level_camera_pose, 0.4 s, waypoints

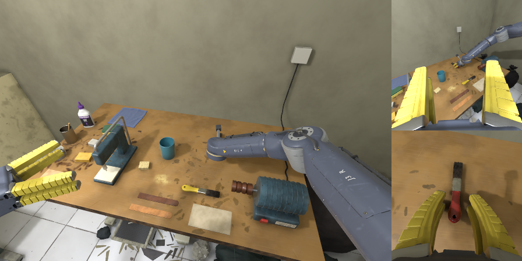R 123 720 705, 14 68 72, 98 0 -19, 50. L -303 349 293, 74 7 67, 68 -5 -73, 110. Camera 744, 0 65 76, 100 0 0
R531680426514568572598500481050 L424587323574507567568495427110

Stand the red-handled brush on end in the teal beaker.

R531682427514568572598500481047
